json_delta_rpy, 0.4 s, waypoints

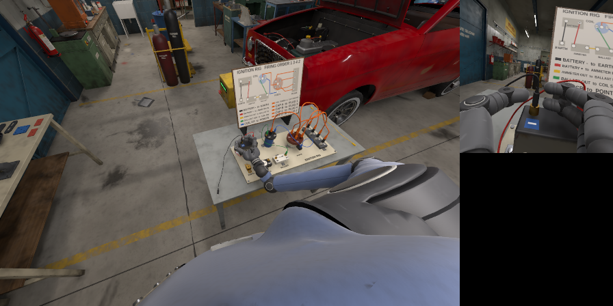R 727 -414 968, 100 -2 9, -3 -100 8, 23, tips 0 -23 159, 15 22 160, -15 22 160. Base. Camera 122 -41 1722, 56 -26 -79, -43 -90 0

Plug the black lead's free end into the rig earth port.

{"arm": {"position": {"x": -39.6, "y": 29.7, "z": 23.1}, "rotation": {"roll": 0.7, "pitch": 12.4, "yaw": 3.4}, "thumb": {"thumb_x": 0.0, "thumb_y": -0.1, "thumb_z": 0.9}, "index": {"index_x": 0.0, "index_y": -0.1, "index_z": 0.3}, "middle": {"middle_x": 0.0, "middle_y": 0.6, "middle_z": 0.3}}}
